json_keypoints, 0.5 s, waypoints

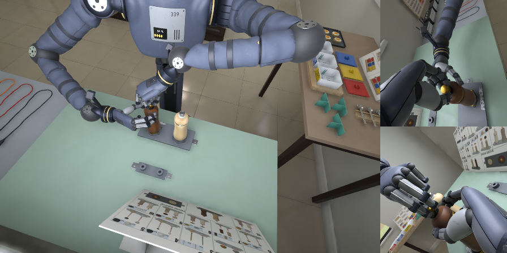R 348 -56 150, -50 87 0, 87 50 1, 47, tips 15 14 124, 24 75 126, 7 76 125, -10 43 56, -22 41 51. L 344 -53 185, 0 1 -100, -18 98 1, 11, tips 16 -33 124, 24 -60 125, 6 -59 124, -10 -41 58, -21 -40 53. Base. Camera 788 42 711, -55 8 -83, 1 100 9
{"right": {"points": [407.8, -159.8, 150.1, 318.8, -72.7, 149.8, 376.5, -39.3, 150.3], "thumb": [14.9, 13.7, 124.3], "index": [23.7, 75.1, 125.6], "middle": [6.6, 75.5, 125.1], "ring": [-9.8, 42.6, 55.8], "little": [-21.9, 41.5, 50.7]}, "left": {"points": [343.6, -54.1, 305.4, 341.0, -37.7, 185.6, 346.7, -68.4, 185.3], "thumb": [16.0, -33.1, 123.5], "index": [23.9, -59.7, 124.6], "middle": [5.6, -59.1, 124.3], "ring": [-9.8, -40.9, 57.8], "little": [-21.4, -40.4, 52.6]}, "base": [0.0, 0.0, 0.000]}

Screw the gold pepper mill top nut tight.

{"right": {"points": [408.1, -160.8, 149.5, 325.5, -70.0, 149.4, 370.1, -44.1, 149.7], "thumb": [16.5, 46.5, 116.4], "index": [22.0, 58.3, 122.2], "middle": [5.9, 58.1, 119.2], "ring": [-9.9, 42.4, 56.2], "little": [-21.2, 40.7, 51.3]}, "left": {"points": [345.0, -54.6, 305.4, 350.1, -45.2, 185.5, 340.5, -62.8, 185.3], "thumb": [14.8, -47.8, 118.7], "index": [21.9, -50.6, 121.6], "middle": [5.6, -52.7, 121.7], "ring": [-10.7, -42.5, 55.7], "little": [-21.4, -41.3, 50.9]}, "base": [0.2, 0.0, 0.000]}
